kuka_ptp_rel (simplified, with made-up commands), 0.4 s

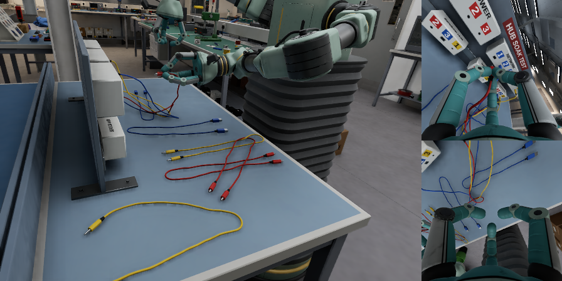R joints 114 35 -105 100 -108 100 4, 525 -173 240, 13 -1 -99, -88 -47 -11, 25, tips 0 -21 132, 17 10 132, -19 11 133. L joints 81 29 -107 123 23 -110 -42, 600 73 199, 99 -10 -12, 12 -1 99, 5, tips 0 8 145, 8 -4 145, -13 -6 145. Torso joints 399. Base. Camera 828 814 384, -41 -79 -46, -90 43 8

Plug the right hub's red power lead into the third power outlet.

R: PTP_REL {A1 -1.26, A2 5.24, A3 3.08, A4 6.59, A5 -1.73, A6 4.38, A7 35.67}
R: GRIP(25.5)
L: PTP_REL {A1 3.28, A2 2.17, A3 -4.58, A4 -10.16, A5 -7.27, A6 15.66, A7 -0.75}
L: GRIP(0.0)
L: SET_thumb({thumb_x 0.0, thumb_y -0.9, thumb_z -0.2})
L: SET_middle({middle_x 1.0, middle_y -0.3, middle_z 0.1})
